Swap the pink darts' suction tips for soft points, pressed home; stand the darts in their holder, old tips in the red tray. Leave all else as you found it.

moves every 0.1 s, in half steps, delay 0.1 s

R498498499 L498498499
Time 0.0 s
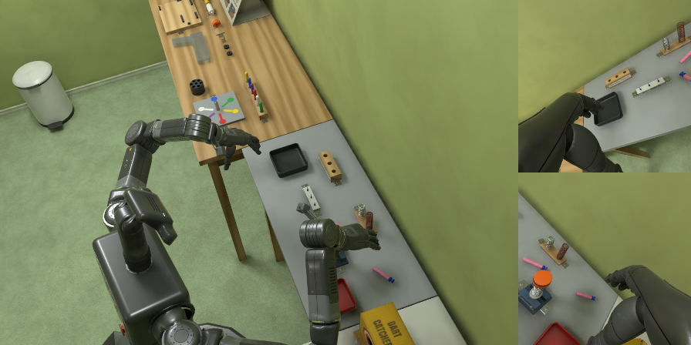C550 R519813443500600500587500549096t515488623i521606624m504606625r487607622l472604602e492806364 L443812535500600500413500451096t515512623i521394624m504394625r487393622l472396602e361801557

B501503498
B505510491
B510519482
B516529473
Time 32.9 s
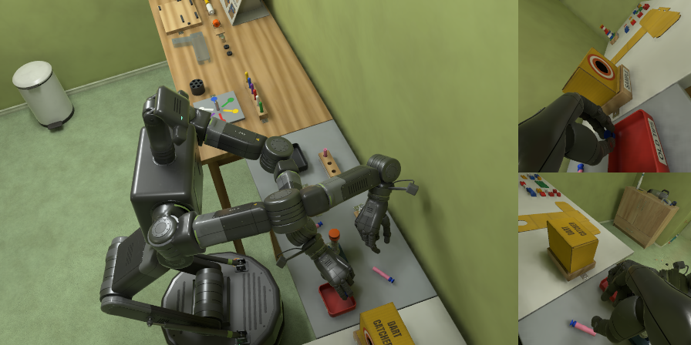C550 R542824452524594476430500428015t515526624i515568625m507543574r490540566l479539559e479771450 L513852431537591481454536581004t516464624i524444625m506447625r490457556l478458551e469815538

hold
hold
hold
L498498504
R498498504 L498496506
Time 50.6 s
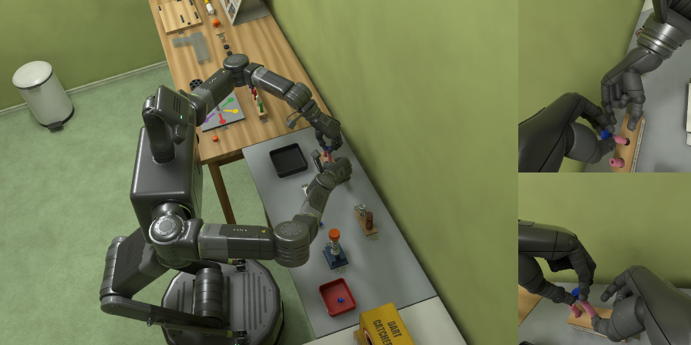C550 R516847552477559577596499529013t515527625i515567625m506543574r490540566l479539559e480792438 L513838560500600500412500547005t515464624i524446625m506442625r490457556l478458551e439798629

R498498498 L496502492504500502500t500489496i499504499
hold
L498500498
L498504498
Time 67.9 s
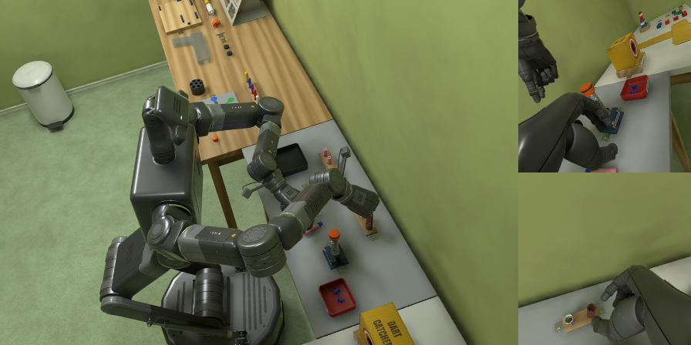C550 R532822489504590543590515460015t515526624i515568625m506543574r490540566l479539560e465755414 L485841487513593466424531556026t515474624i524433625m506432625r490460566l478461560e462819596

R391536511480524507500e502468540 L563466607482498531500
R393544511480524509500e509472557 L569466606480498533500
R395548511480526509500 L569464604480498533500
R397552513478528509500 L569464602480496533500
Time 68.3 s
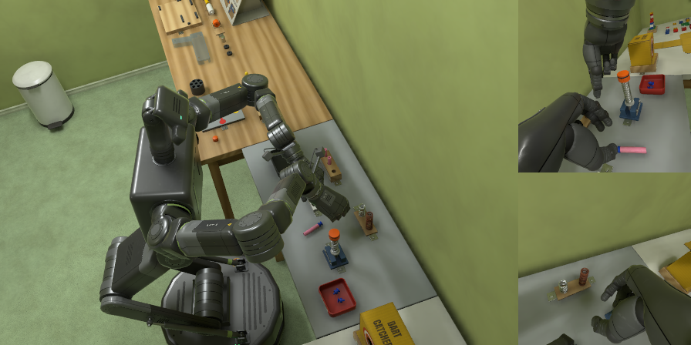C550 R511829490506595531582513445015t515526624i515568625m506543574r490540566l479539560e465749420 L495835508495589456417521552026t515474624i524433625m506432625r490460566l478461560e452809616

R403558515473532511500 L567466599480496533500
R421560518471534513500e541536606 L567466599480498533500
R445562519469536513500e547566596 L563468597480498533500
R477564517475530511500e544584572 L550472579485500527500
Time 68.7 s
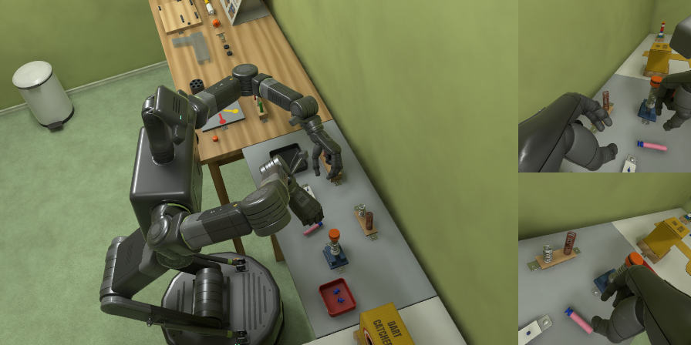C550 R493840493504599514568507427015t515526624i515568625m506543574r490540566l479539560e470750438 L509828528477580444413509548026t515474624i524433625m506432625r490460566l478461560e445805623

R500564510482524509500e533576556 L535480556489500519500
R506558502490514504500 L517486527494500510500
R502548498
R498528498500500500500 L496496498
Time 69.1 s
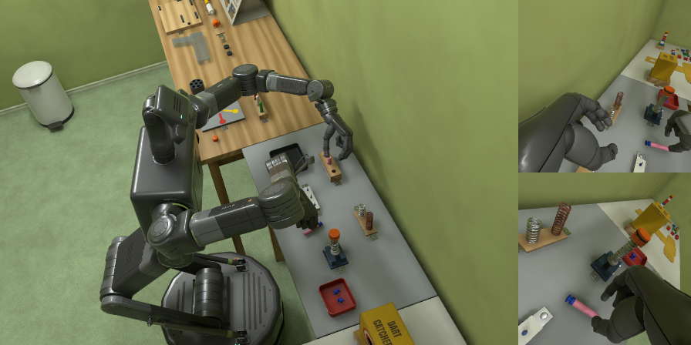C550 R491853495500600500555500416015t515526624i515568625m506543574r490540566l479539560e477764449 L517824540467571437412501547026t515474624i524433625m506432625r490460566l478461560e446805623

hold
hold
hold
hold
hold
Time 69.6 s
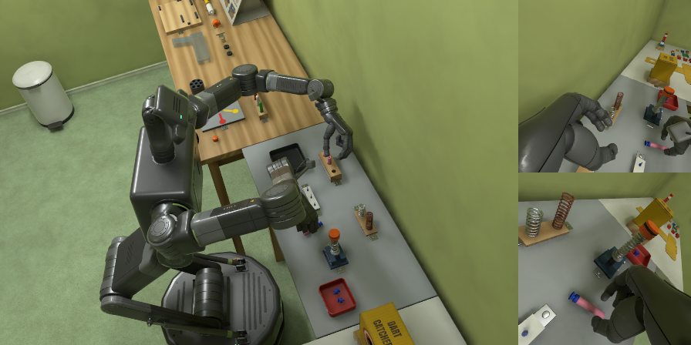C550 R491857495499600500555500416015t515526624i515568625m506543574r490540566l479539560e478767450 L516824540467570437412501547026t515474624i524433625m506432625r490460566l478461560e446805623

R498498496 L498500494
hold
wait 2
R498508498e504514496
R498518498e508530494
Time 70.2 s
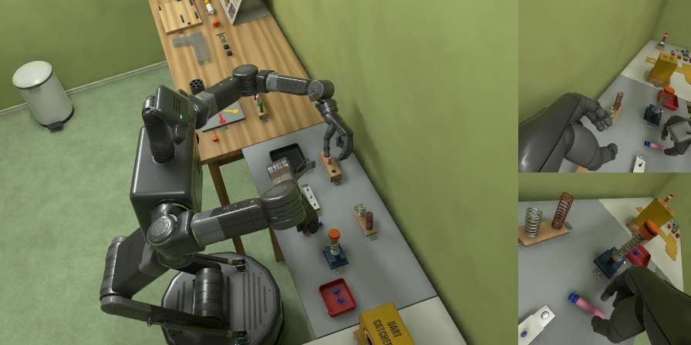C550 R491857494499600500555500416015t515526624i515568625m506543574r490540566l479539560e477767450 L516824540467570437412501547026t515474624i524433625m506432625r490460566l478461560e446805622

R498526498e508534498
R500522498500500498500t500503500i500498500e508534494
R500512498t500505500i500495500e504520498
hold
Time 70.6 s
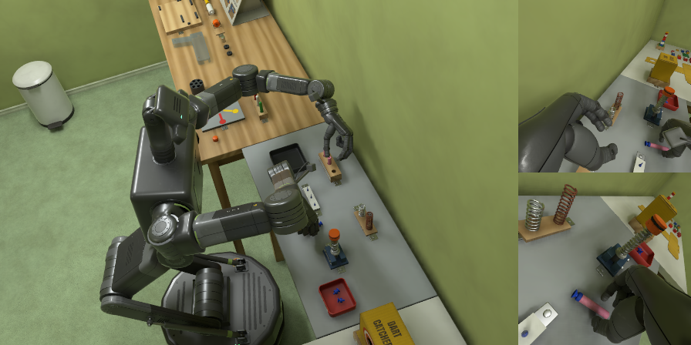C550 R491860494500600500555500416014t516527624i515568625m506543574r490540566l479539560e479772449 L517824540467571437412501547026t515474624i524433625m506432625r490460566l478461560e446805623

Rt499504500i500495500
Rt499504500i500495500
Rt499504500i500495500
Rt500504500i501495500
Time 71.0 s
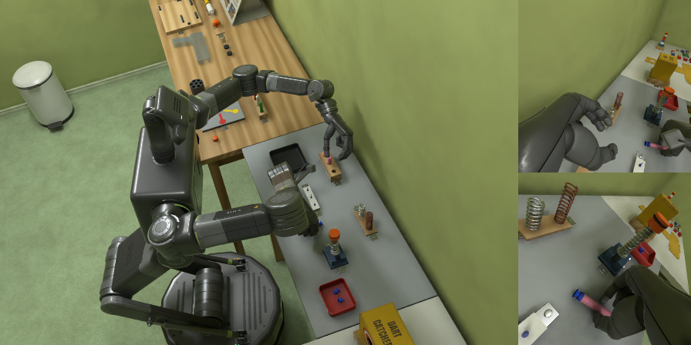C550 R491861494500600500555500416006t515532624i515562626m506543574r490540566l479539560e479773449 L516824540467571437412501547026t515474624i524433625m506432625r490460566l478461560e446806623

Rt500504500i500495500
Rt501502499i501497499
Rt501507497i501493497m500500497r500500498l500501498
R498496498r500500497l501500497
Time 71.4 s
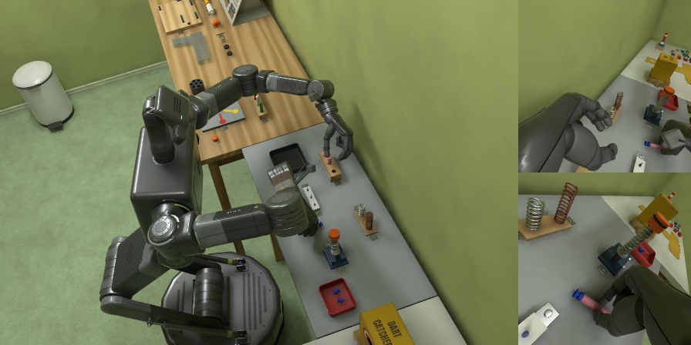C550 R491861494500600500555500416002t515534625i516558626m506544574r490540566l479539560e479773449 L516824540467570437412501547026t515474624i524433625m506432625r490460566l478461560e446806623

R498474498t501508498i501493498m500500497l501500497 L498496498502500500500
R500450502502498498500m500500497r500500497l501500497
R509438518513490489500m500500497r500500497 L496494498
R518442537523482479500m500500497l500500498 L496496498
